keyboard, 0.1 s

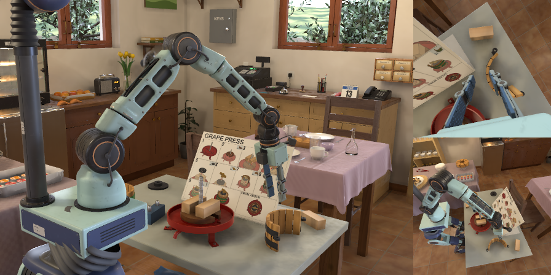R 241 528 1426, 18 98 13, 58 1 -81, 42. Base. Camera 674, 0 23 97, 100 -1 0

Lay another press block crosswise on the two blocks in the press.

> d23 f4 w9 e2
